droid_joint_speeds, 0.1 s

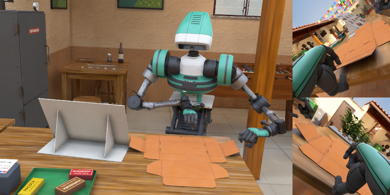R joints 29 30 -86 132 -43 -76 71, 324 71 826, 51 20 -83, 77 31 55, 31, tips 16 16 107, 16 79 107, 7 44 74, -10 40 66, -21 39 60. L joints -6 45 19 92 119 -71 -84, 437 344 817, 31 -50 -81, -43 69 -59, 14, tips 17 -26 107, 17 -68 108, 6 -43 74, -10 -40 66, -22 -39 60. Torso joints 220. Base. Camera 2045 276 1461, -93 -27 -26, -29 96 4

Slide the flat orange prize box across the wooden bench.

[0.00, 0.01, 0.00, 0.01, -0.01, 0.00, 0.01, 0.68, 0.000, 0.000, 0.000, 0.000, 0.000, 0.000, 0.000, 0.000, 0.000, 0.000, 0.000, 0.000, 0.000, 0.000, 0.000, 0.01, -0.12, -0.16, 0.17, -0.15, 0.20, 0.05, 0.85, 0.000, 0.000, 0.000, 0.000, 0.000, 0.000, 0.000, 0.000, 0.000, 0.000, 0.000, 0.000, 0.000, 0.000, 0.000, 0.000, 0.000, 0.000, 0.00]
